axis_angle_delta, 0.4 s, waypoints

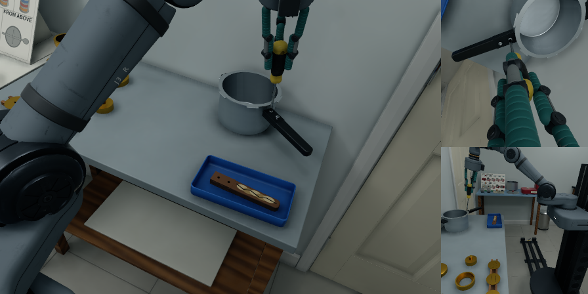R 700 -129 258, 22 -6 -97, 16 99 -3, 32. Base. Camera 66 -242 592, 68 23 -69, 41 -91 10

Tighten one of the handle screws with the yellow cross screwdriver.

position: 0.0 0.0 -0.1; rotation: 0.22 -0.05 -0.97 17.5; gripper: 0.0
